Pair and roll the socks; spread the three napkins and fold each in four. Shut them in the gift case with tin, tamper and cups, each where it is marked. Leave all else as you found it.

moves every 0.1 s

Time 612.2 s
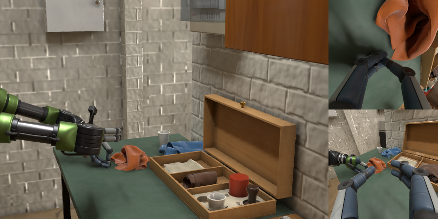C513 R457595577540521589591500459034t500474645i512525647m488525646e369559510 L446643637549586487584450478000t500501643i512501646m488500646e342561607

L474499503500506499500
L474499503499506500500t500505502i500497501m500497501
L473500504499506500500i500495501m500496501
L473500504500506500500t500505501i500495500
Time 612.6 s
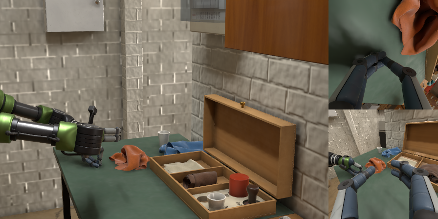C513 R457595577540521589591500459034t500474645i512525647m488525646e369559510 L437643638548586483581449472000t500504644i512498647m488497647e341560603

L474500504500506500500i500497500m500498500
L474501503500506500500t500501500i500499500m500499500
L474501503500506500500t500499500i500500499m500500499
L473500503500506500500
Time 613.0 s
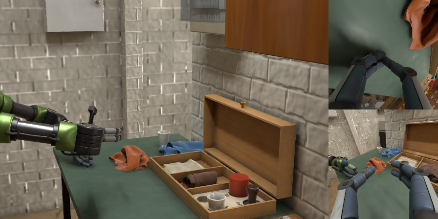C513 R457595577540521589591500459034t500474645i512525647m488525646e369558510 L428643639548586480579448466000t500503644i512497646m488497646e342559598

L474500504500505500500t500500499
L474500504t500501500
L474500504
L474500503
